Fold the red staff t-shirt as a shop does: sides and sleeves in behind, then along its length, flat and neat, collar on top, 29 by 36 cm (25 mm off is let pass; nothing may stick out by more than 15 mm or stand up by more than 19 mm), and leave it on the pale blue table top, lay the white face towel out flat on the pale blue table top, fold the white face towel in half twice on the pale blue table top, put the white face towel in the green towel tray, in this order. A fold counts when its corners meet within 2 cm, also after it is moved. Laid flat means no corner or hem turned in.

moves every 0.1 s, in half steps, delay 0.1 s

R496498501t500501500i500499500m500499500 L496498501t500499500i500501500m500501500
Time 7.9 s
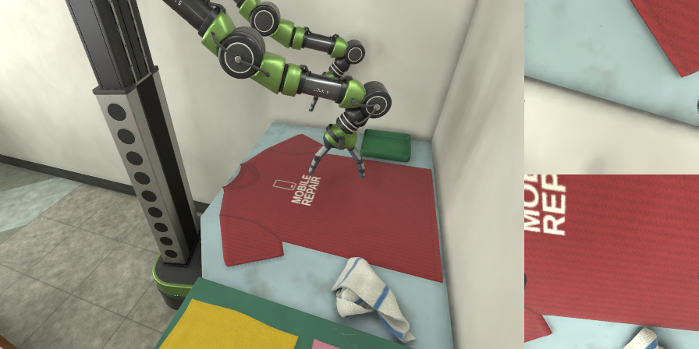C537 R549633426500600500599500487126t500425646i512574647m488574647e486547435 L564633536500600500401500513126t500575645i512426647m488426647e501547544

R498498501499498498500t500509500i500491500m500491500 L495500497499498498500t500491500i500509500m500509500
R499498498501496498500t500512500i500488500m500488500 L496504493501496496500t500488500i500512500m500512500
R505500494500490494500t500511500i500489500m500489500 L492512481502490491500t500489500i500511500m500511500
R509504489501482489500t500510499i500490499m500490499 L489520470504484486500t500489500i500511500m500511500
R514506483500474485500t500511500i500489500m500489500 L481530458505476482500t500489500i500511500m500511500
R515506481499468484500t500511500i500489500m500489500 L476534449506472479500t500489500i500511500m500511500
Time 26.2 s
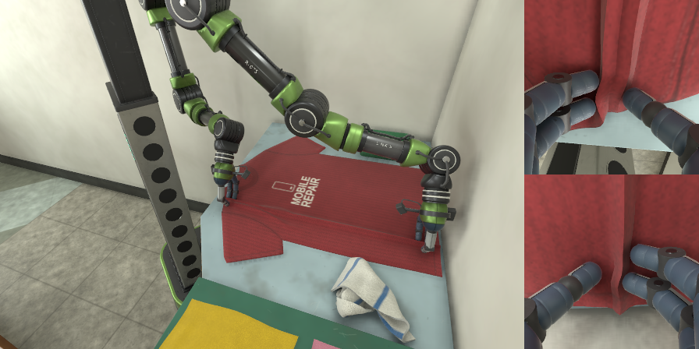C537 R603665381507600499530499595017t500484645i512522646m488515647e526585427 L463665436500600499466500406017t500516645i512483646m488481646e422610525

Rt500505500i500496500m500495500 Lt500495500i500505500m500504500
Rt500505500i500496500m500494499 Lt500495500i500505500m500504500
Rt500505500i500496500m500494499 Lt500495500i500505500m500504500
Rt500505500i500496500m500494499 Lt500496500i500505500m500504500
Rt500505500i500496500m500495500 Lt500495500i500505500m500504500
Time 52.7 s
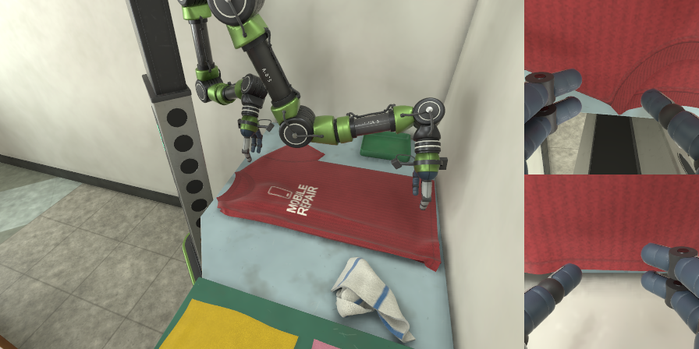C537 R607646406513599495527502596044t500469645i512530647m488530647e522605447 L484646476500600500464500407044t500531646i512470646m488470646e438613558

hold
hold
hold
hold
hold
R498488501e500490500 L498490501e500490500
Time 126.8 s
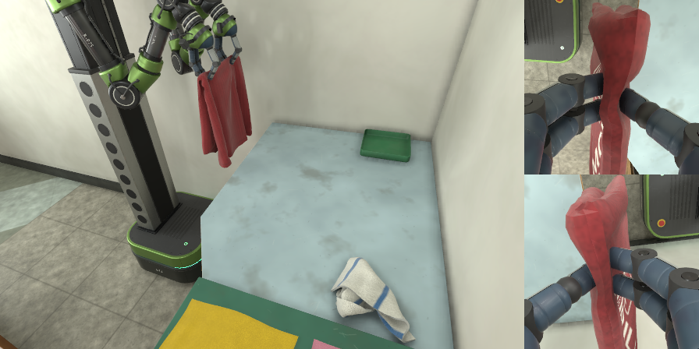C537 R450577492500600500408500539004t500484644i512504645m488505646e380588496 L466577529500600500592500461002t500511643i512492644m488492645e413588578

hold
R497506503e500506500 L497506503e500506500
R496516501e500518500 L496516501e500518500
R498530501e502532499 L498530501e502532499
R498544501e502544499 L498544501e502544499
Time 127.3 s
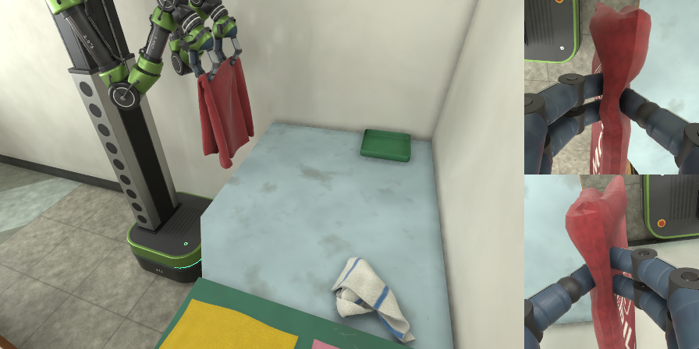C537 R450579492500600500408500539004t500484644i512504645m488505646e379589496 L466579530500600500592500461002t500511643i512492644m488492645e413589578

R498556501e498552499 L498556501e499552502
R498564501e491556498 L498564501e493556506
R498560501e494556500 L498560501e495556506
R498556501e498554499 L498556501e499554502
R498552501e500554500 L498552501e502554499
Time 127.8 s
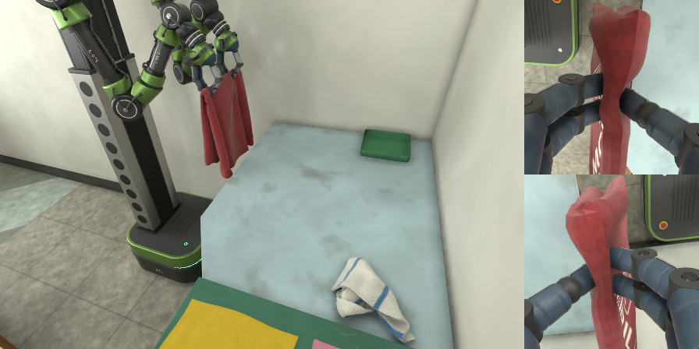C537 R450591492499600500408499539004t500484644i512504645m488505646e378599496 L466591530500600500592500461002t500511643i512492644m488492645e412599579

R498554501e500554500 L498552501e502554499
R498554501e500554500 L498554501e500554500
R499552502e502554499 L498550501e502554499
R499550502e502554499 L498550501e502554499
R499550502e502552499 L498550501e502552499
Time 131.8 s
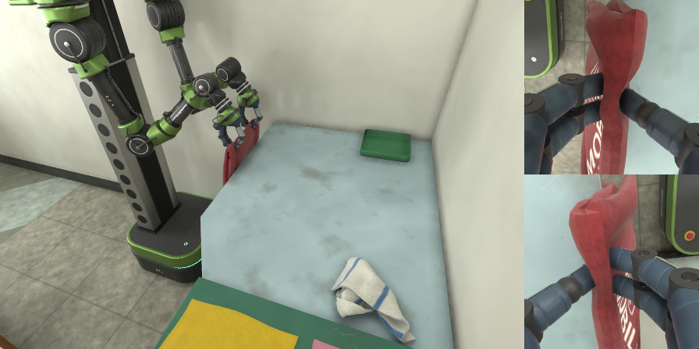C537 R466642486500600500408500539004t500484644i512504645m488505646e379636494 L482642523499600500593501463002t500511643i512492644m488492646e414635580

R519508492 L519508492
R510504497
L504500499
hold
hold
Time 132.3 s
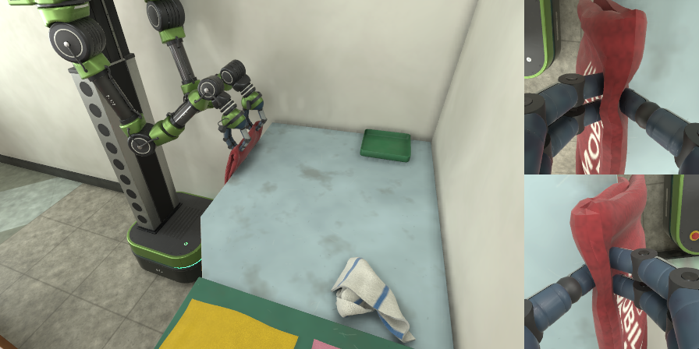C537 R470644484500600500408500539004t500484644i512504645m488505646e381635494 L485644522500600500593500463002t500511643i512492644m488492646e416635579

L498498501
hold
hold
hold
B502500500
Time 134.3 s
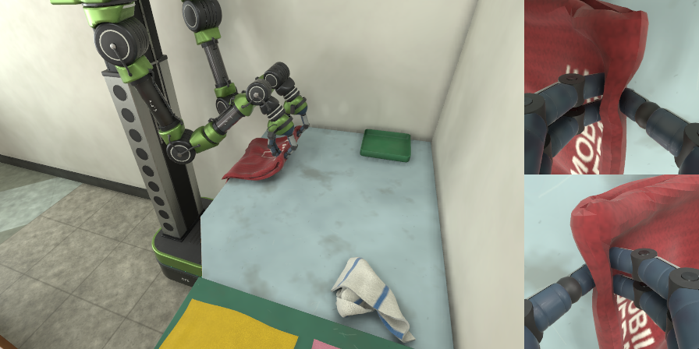C537 R510644469500600500408500539004t500484644i512504645m488505646e421635477 L525644506500600500593500463002t500511643i512492644m488492646e456635563

hold
hold
hold
hold
hold
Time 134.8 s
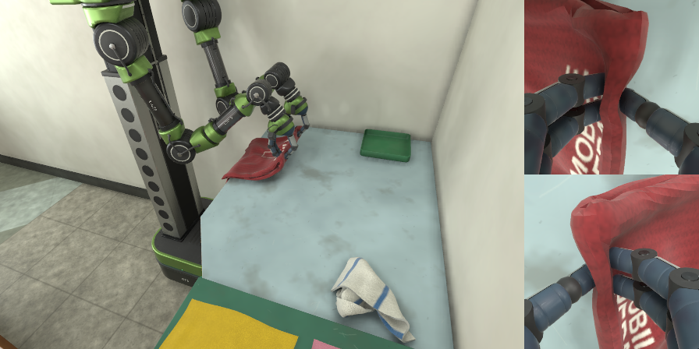C537 R510644468500600500408500539004t500484644i512504645m488505646e422635477 L526644506500600500593500463002t500511643i512492644m488492646e457635562

hold
hold
hold
hold
R502500499 L502500499
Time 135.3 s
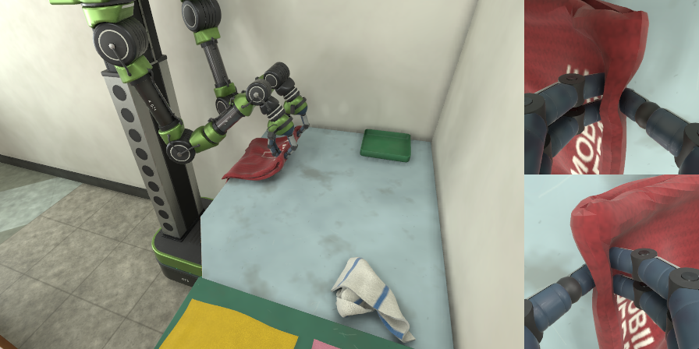C537 R510644468500600500408500539004t500484644i512504645m488505646e422635477 L526644506500600500593500463002t500511643i512492644m488492646e457635562

R508502498 L508502498
R517504493501500502500 L517504493501500502500
R526508490501500504500 L526508490501500504500
R537512485501500504500 L535512485
R543516483501500504500 L543514483501500504500
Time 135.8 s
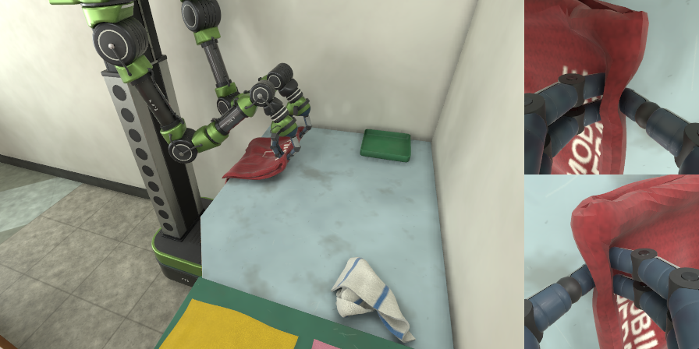C537 R513645467499600500408499539004t500484644i512504645m488505646e424634477 L529645505498600500593502463002t500511643i512492644m488492646e458634561

R547516482503500503500 L547516482501500504500
R547516482503500503500 L547514482501500504500
R547514482501500504500 L547516482501500504500
R547514482501500504500 L547514482501500504500
R547514482502500506500 L547516484501500504500
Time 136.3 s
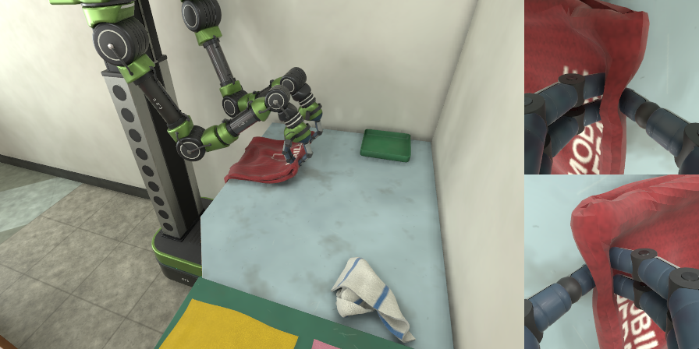C537 R523649463495600502408495539004t500484644i512504645m488505646e432631475 L539649501495600502593505463002t500511643i512492644m488492646e465631557

R547516482 L547516484502500506500
R547516482502500506500 L547516482
R547516482 L547516482504500505500
R547516482504500505500 L547516482
R547516482504500505500 L547516482502500506500
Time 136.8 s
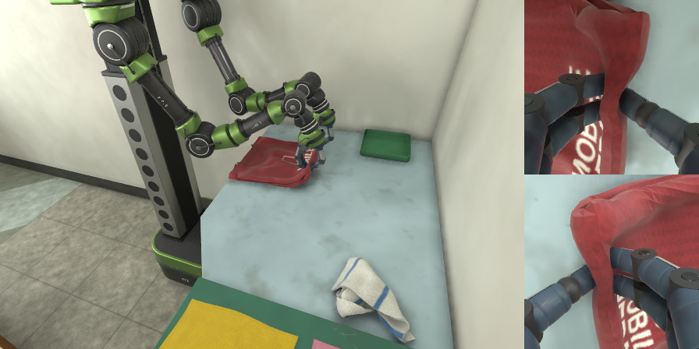C537 R533652459491600503408490539004t500484644i512504645m488505646e441627473 L549653497491600504592510463002t500511643i512492644m488492646e473627552

R545518482504500505500 L547516482502500506500
R545518482502500506500 L547518482502500506500
R547518482502500506500 L547518482502500506500
R547518482502500506500 L545518482502500506500t500472483
R547518482502498506500 L547518484502500506500
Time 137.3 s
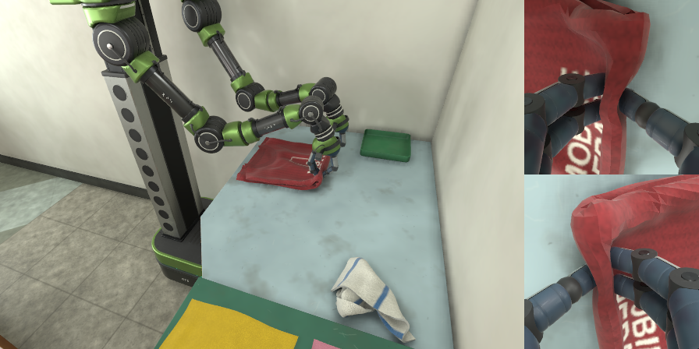C537 R543657455486599506409485539004t500484644i512504646m488505646e451621471 L559657493486599505592515463002t500511643i512492644m488491646e482620547

R545518482502498506500 L545518484502500506500
R541516483502500506500 L542516485502500506500
R535514485 L537514485502500506500
R526510490503500503500 L528510487
R519506492 L519506492
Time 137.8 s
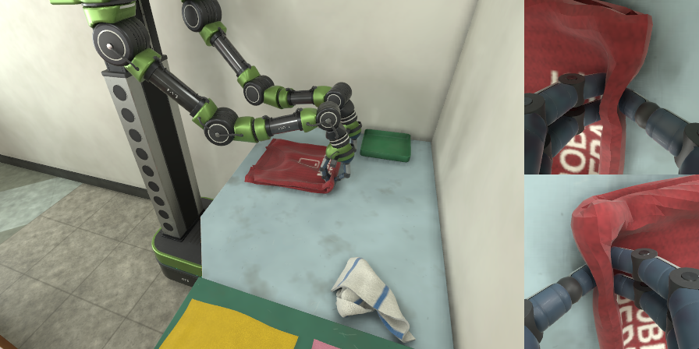C537 R552661451481598507410480538004t500484644i512504646m488505646e461612468 L568661489481598507591520464002t500511643i512492645m488491646e491612542

hold
hold
hold
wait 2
R500500500501500502500t500527485i500480488m500478487 L500500500501500502500t500475486i500518491m500521489
R500500500501500504500t500512495i500496496m500495496 L500498500503500503500t500491495i500504497m500506496
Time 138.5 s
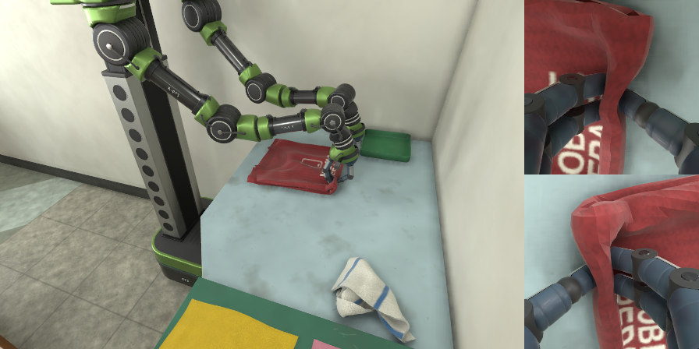C537 R554661451481598508410479537004t500484644i512504646m488505646e464610467 L570661488481598507591520464002t500511643i512492645m488491646e494609541

R502498499502500506500t500494501i500516501m500515500 L502498499504500505500t500511501i500487501m500487500
R504496499502500506500t500487502i500523501m500522501 L502496499504500505500t500518503i500481502m500481501
R504494499502500506500t500484502i500524501m500523501 L504494499502500506500t500520503i500480502m500480501
R506492498502500506500t500489501i500514500m500514500 L506492498502500506500t500512502i500488502m500488501
R508492498t500496500i500505500m500505500 L508492498502500506500t500504500i500496500m500496500
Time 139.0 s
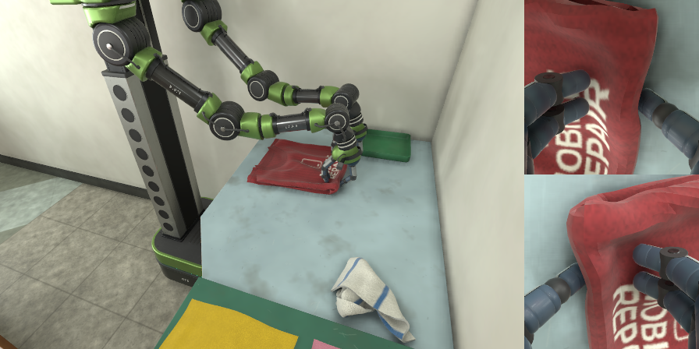C537 R555661450477597509411475537038t500472645i512527647m488526647e466607466 L571661488477597509590524464037t500528646i512474646m488473647e496606539

R510490497501500504500 L510490497502500506500
R511490495t500501500i500499500 L511490497t500499500
R511490495501500502500 L513488496
R515488493 L515488495
R517486493 L517486493
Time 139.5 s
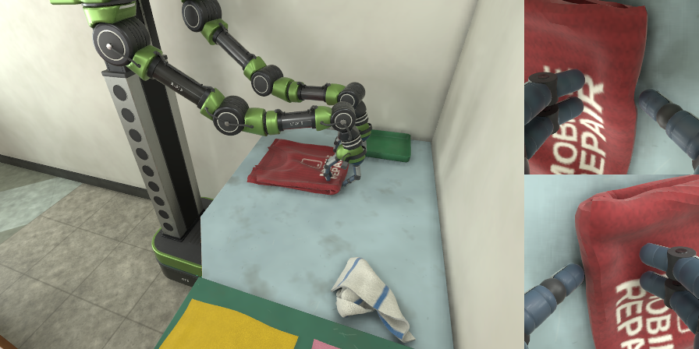C537 R558659449474596510411473537041t500471645i512529646m488529647e470602465 L573659487474596510589528464040t500529646i512472646m488472646e500600537

R519482492499500496500 L519482492499500496500
R520476492498500492500 L520478492498500492500
R519468492496500487500 L519468494496500487500
R515460493493500485500 L515462495493500485500
R510452497492500481500 L510452497492500481500
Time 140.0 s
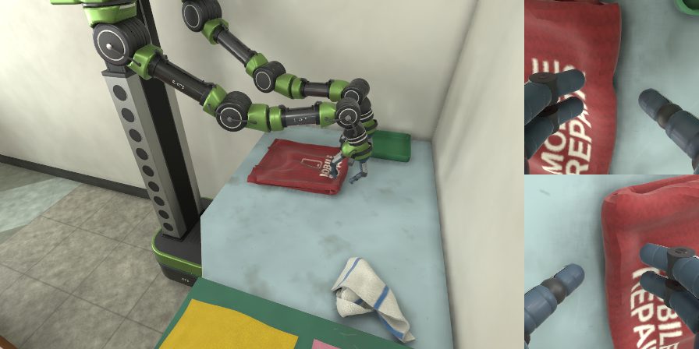C537 R563655447479597509410477537041t500471645i512529646m488528647e473598465 L578655485479597509590523464040t500529646i512472646m488472646e502596536

R506444498492500480500 L506444498492500480500
R502438499491500478500 L502436499491500478500
R498434501491500478500 L498434501491500478500
R494436502492500480500 L494438502492500480500
R494444502493500483500 L494444502493500483500
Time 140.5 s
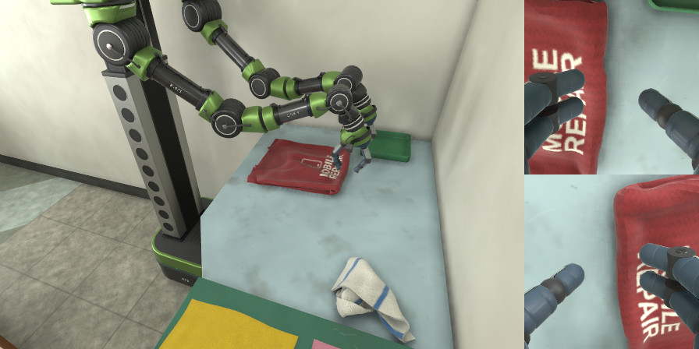C537 R564643447494600502408493538041t500471645i512529646m488528647e468604466 L580643484494600502593507463040t500529646i512472646m488472646e498603538

R496456501 L496456501497500489500
R499468502498500494500 L498468501
L498482501
L498490501
R498496501
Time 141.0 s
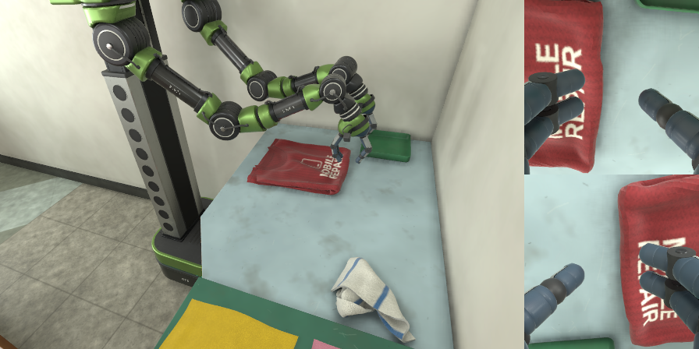C537 R564636447500600500408500539041t500471645i512529646m488528647e466607467 L580636485500600500593500463040t500529646i512472646m488472646e496606539

hold
hold
R487496504 L487496506
R469494509 L473494514
R441492518 L444492527
R414488528 L420486541
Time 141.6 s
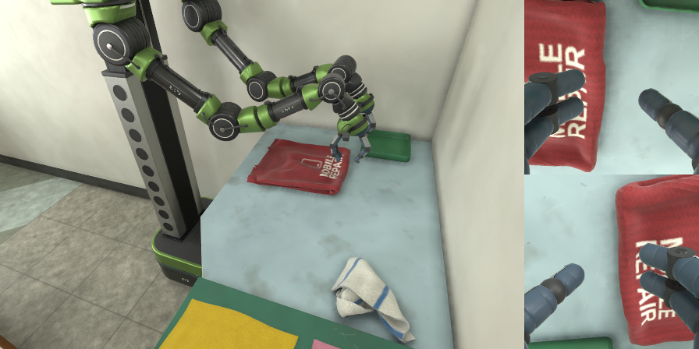C537 R563636447500600500408500539041t500471645i512529646m488528647e465608467 L578636485500600500593500463040t500529646i512472646m488472646e495607539

R397484533 L402486548
R390482535 L397484552
R388484536 L395484553
R393486534 L400486551
R414490528 L418488541
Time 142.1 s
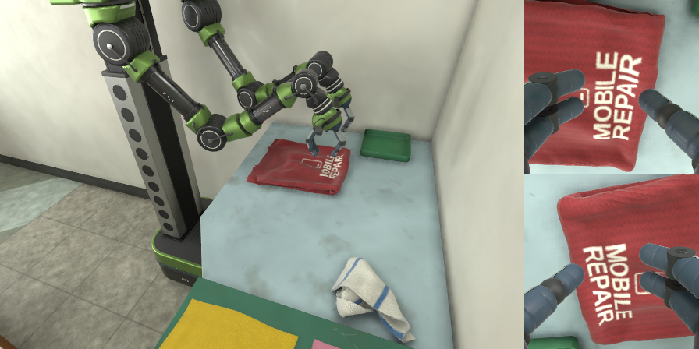C537 R543633454501600500408501539041t500471645i512529646m488528647e452620471 L560633495501600500593499463040t500529646i512472646m488472646e483620546

R437492519 L442492530
R466496510 L467494516
hold
hold
hold
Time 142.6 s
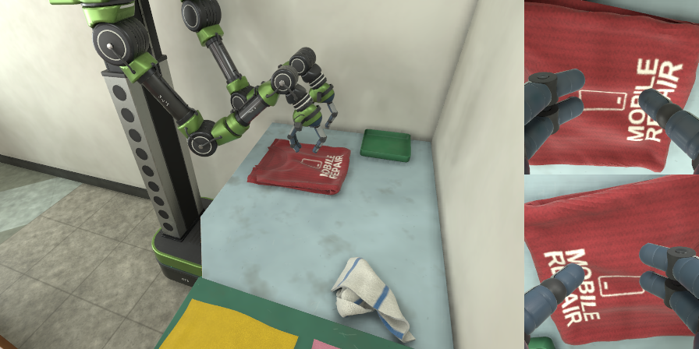C537 R531631458501600500408501539041t500471645i512529646m488528647e444625473 L548631501500600500593500463040t500529646i512472646m488472646e476625550

hold
R496498501
R490498503 L491498505
R479500506 L481500508
R458502513 L460502518
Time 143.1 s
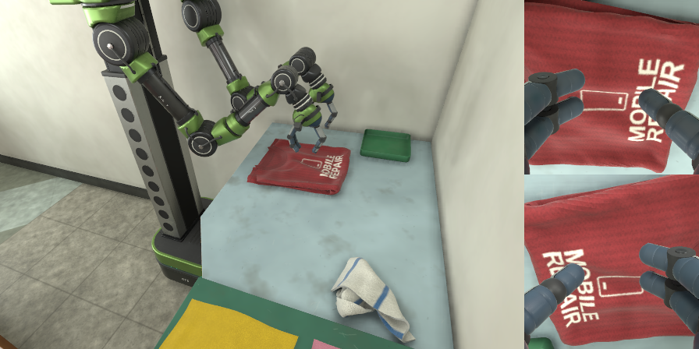C537 R530631458500600500408500539041t500471645i512529646m488528647e444626473 L548631501500600500593500463040t500529646i512472646m488472646e476625550

R430502523 L432504531
R405504531 L408506542
R391506535 L398506550
R387508534 L394506551
R389508534 L396508550
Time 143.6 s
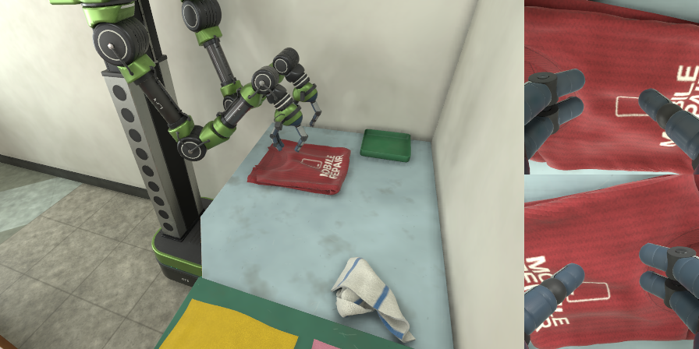C537 R514632463501600500408501539041t500471645i512529646m488528647e433631475 L532632508500600500593500463040t500529646i512472646m488472646e466631556

R404506529 L408508542
R425504523 L429506534
R452502514 L456502522
L478500511
hold
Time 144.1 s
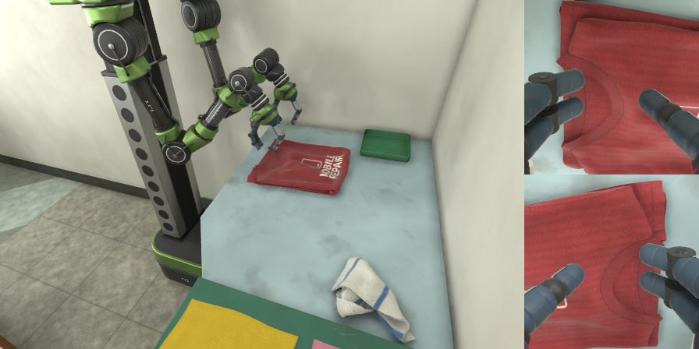C537 R498634468501600500408501539041t500471645i512529646m488528647e418636477 L517634516500600500593500463040t500529646i512472646m488472646e454636565

hold
L498500501
hold
hold
R498498494500502500500 L502498508500496500500
R498498486500506500500 L508498514500492500500
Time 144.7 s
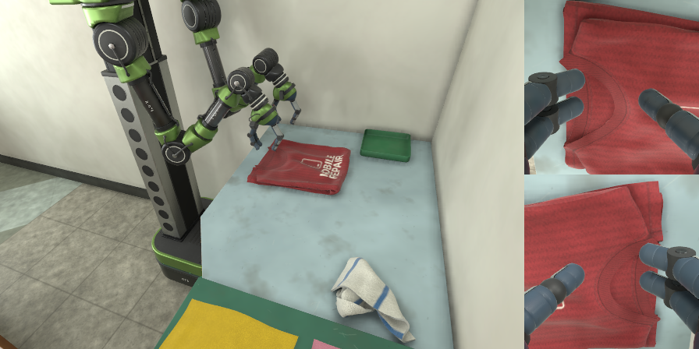C537 R497634468500600500408500539041t500471645i512529646m488528647e417636477 L517634516500600500593500463040t500529646i512472646m488472646e453636566

R498498467500510500500 L521496529500484500500
R498496451500516500500 L532494543500476500500
R499494440500518500500 L541494552500470500500
R498492438500520500500 L541494552499470498500
R499494448500516500500 L532494543499476498500
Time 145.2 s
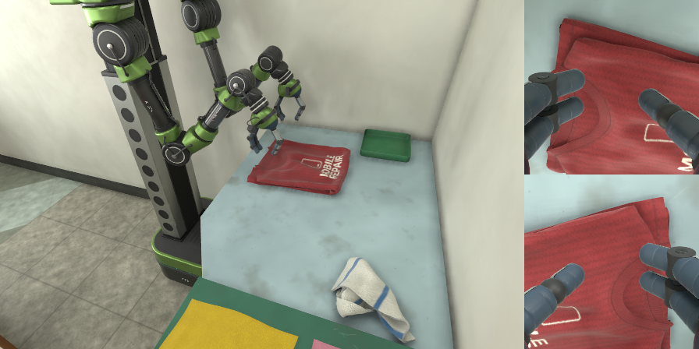C537 R497633460500600500412500547041t500471645i512529646m488528647e418636476 L522633523500600500597500477040t500529646i512472646m488472646e455636566

R497494463498512501500 L522494531500482500500
R498496480 L512496517
R498498492
hold
hold
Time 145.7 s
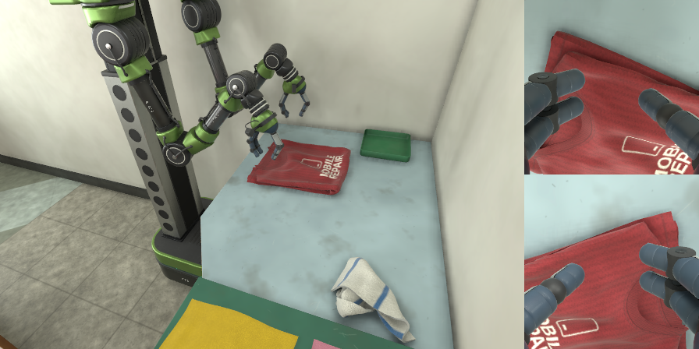C537 R497633453500600500415500553041t500471645i512529646m488528647e420635474 L526633528499600500599500487040t500529646i512472646m488472646e457635567

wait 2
R493506504 L490506503
R486514508 L482514503
R470528519 L464530507
R458542527 L450542509
R449552532 L439552512
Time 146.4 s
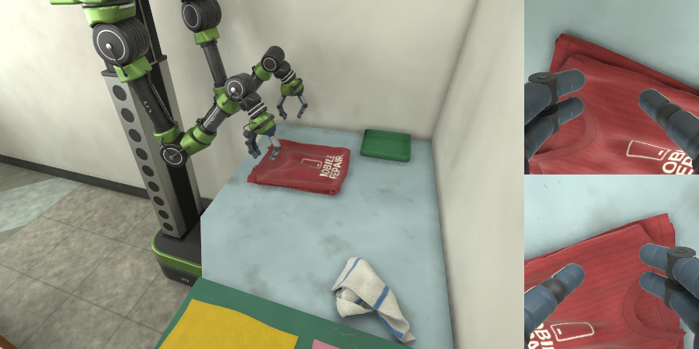C537 R494636455500600500415500553041t500471645i512529646m488528647e417636475 L523636528499600500599501487040t500529646i512472646m488472646e455636568

R445556533 L437554513
R445558533 L437558513
R445558533 L436558511
R447558533 L436558511
R447558533 L436558511
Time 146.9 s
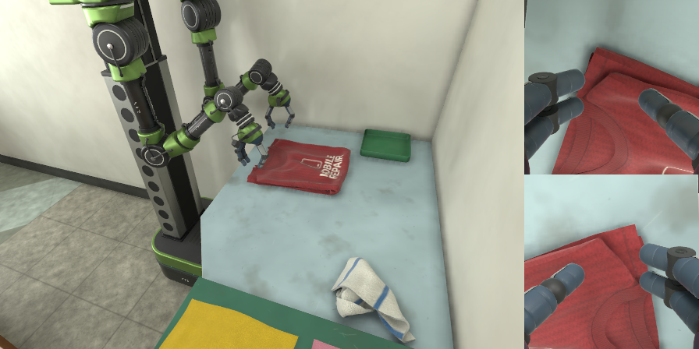C537 R484648462500600500415500553041t500471645i512529646m488528647e398638478 L510648531500600500599500487040t500529646i512472646m488472646e439638579

R452562529 L443562511
R458564525 L451564511
R472556517 L467556508
R484542509 L482542503
R495526504 L492526500
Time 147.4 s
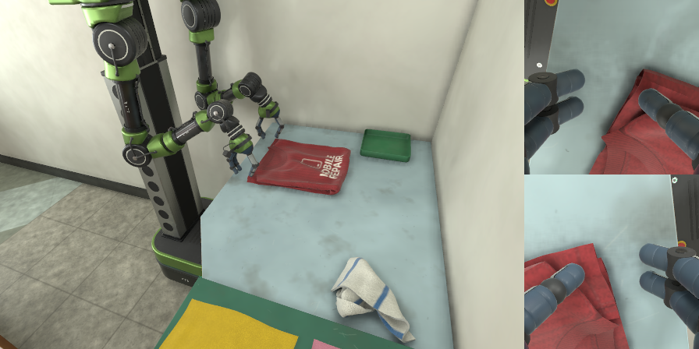C537 R475660467500600500415500553041t500471645i512529646m488528647e382637478 L500660533500600500599500487040t500529646i512472646m488472646e427637591

R498514501 L498514501
R498510501 L498510501
R498510501 L498510501
R498512501 L498512501
R500512500 L498512501
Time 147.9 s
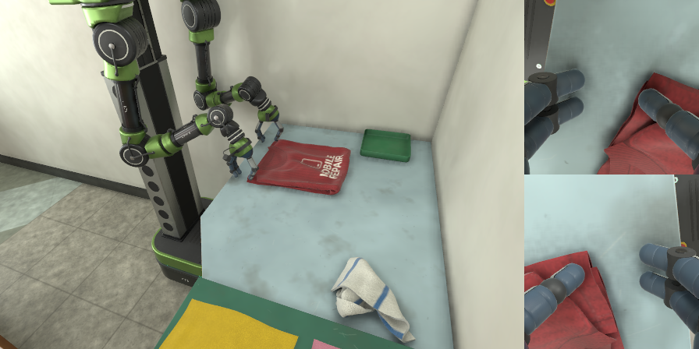C537 R475664468500600500415500553041t500471645i512529646m488528647e379637478 L500664533500600500599500487040t500529646i512472646m488472646e426637593

R500510500 L500510500
hold
R498504501 L499506502500500500500
hold
Rt500500501 L498506501
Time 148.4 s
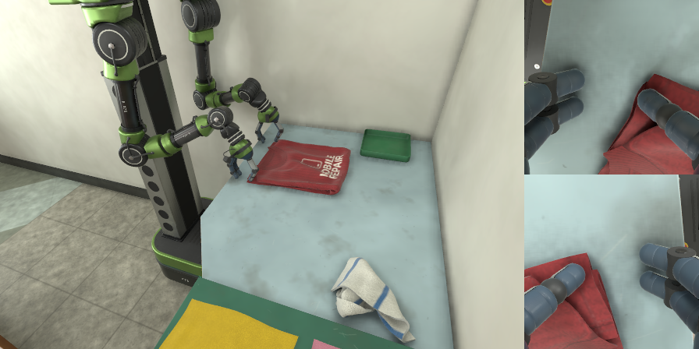C537 R475665468500600500415500553041t500471645i512529646m488528647e378637478 L500665533501600500599499487039t500528645i512472646m488472646e425637593

hold
Lt500501500
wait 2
L498506499
R499504502t500499500 L497504497t500501501
L496504493
R501504502 L495504491t500501501
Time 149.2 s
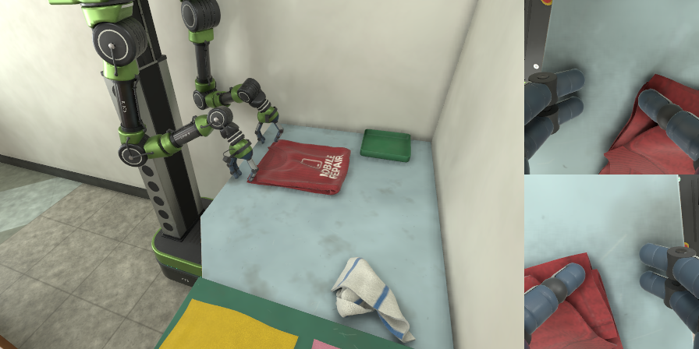C537 R475665468500600499415501553041t500471645i512529646m488528647e378637478 L500665532501600500599499487040t500529645i512472646m488472646e425637593

R501504502 L495506491
L495506491t500501501
R501504504 L495506489
Rt500500501 L495506489
L495506491
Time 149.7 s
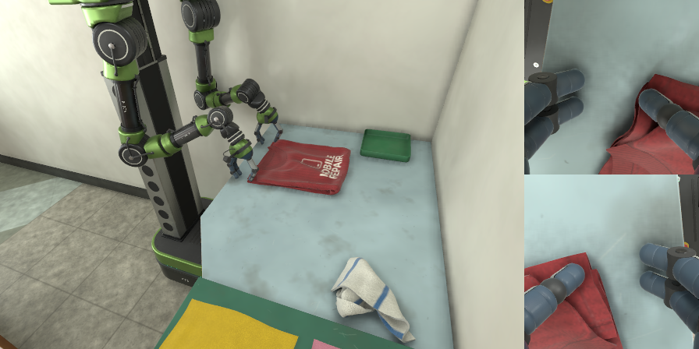C537 R475665468500600499415501553041t500471645i512529646m488528647e378637478 L499665531501600500599499487040t500529646i512472646m488472646e426637593

hold
R501504502
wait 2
R499498502 L498498499
R500488500 L498490499
R502470499t500499500 L501472498
